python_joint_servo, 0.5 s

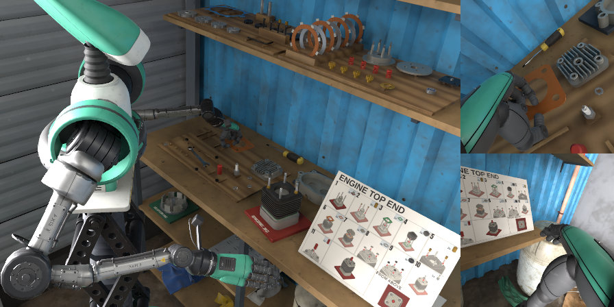R joints -42 36 9 129 -3 -25 67, 383 -292 166, 51 29 -81, 84 -38 39, 96, tips 15 -21 118, 21 115 119, 4 116 120, -12 116 116, -28 111 97. L joints -12 38 10 105 18 -63 38, 423 455 112, 4 -1 -100, -85 -52 -3, 7, tips 17 -31 107, 18 -61 108, 6 -44 66, -10 -42 58, -22 -41 52. Torso joints 444. Base. Camera 184 -1098 1038, 13 84 -52, 99 -12 5
right.servo_j([-0.726, 0.625, 0.157, 2.257, -0.045, -0.444, 1.176])
right.gripper.move(0.096)
right.move_thumb(0.015, -0.021, 0.118)
right.move_index(0.021, 0.115, 0.119)
right.move_middle(0.004, 0.116, 0.120)
right.move_ring(-0.012, 0.116, 0.116)
right.move_little(-0.028, 0.111, 0.097)
left.servo_j([-0.215, 0.666, 0.180, 1.840, 0.321, -1.105, 0.655])
left.gripper.move(0.007)
left.move_thumb(0.017, -0.031, 0.107)
left.move_index(0.018, -0.061, 0.108)
left.move_middle(0.006, -0.044, 0.066)
left.move_ring(-0.010, -0.042, 0.058)
left.move_little(-0.022, -0.041, 0.052)
torso.move(0.444)
base.move(0.000, 0.000, 0.000)

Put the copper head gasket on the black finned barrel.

right.servo_j([-0.727, 0.625, 0.158, 2.256, -0.045, -0.443, 1.176])
right.move_ring(-0.012, 0.115, 0.117)
right.move_little(-0.028, 0.113, 0.096)
left.servo_j([-0.055, 0.584, -0.001, 2.010, 0.186, -1.328, 0.755])
left.gripper.move(0.003)
left.move_thumb(0.017, -0.032, 0.106)
left.move_index(0.019, -0.056, 0.106)
left.move_middle(0.006, -0.044, 0.065)
left.move_ring(-0.010, -0.041, 0.058)
